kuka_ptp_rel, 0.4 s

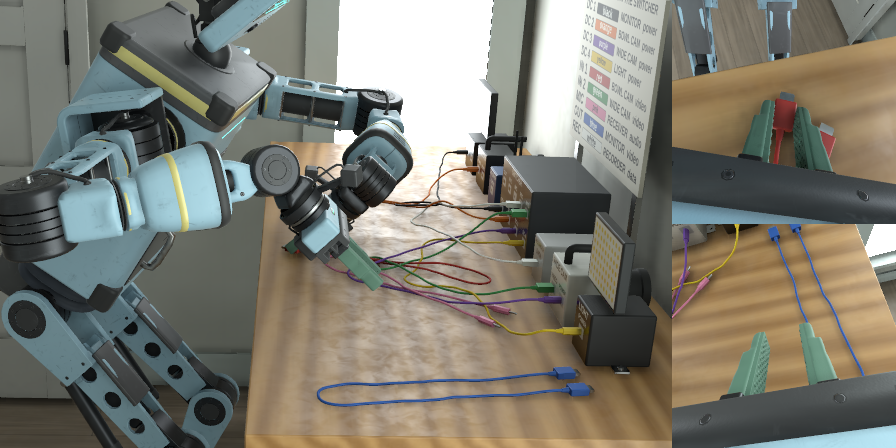R joints 131 96 -91 130 -104 57 28, 483 -413 154, 69 14 -71, 19 -98 0, 30. L joints 115 15 -100 104 -56 94 -108, 288 46 16, -68 19 -71, 28 96 0, 20. Torso joints 347. Base. Camera 617 -1709 679, -14 93 -33, 99 16 4

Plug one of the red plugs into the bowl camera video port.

R: PTP_REL {A1 -0.04, A2 0.02, A3 -0.05, A4 0.01, A5 -0.05, A6 -0.05, A7 0.01}
L: PTP_REL {A1 3.51, A2 0.16, A3 3.47, A4 -1.34, A5 4.41, A6 3.59, A7 0.84}
L: GRIP(0.0)
